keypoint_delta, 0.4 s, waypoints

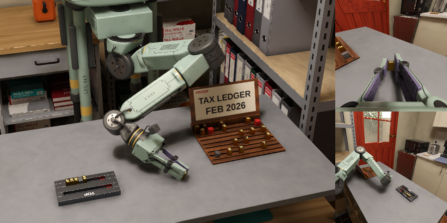R 41 966 1290, 80 37 -46, -50 0 -87, 16. Base. Camera 998, 0 51 86, 100 0 0

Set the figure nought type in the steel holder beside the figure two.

R500504500498500496502500504
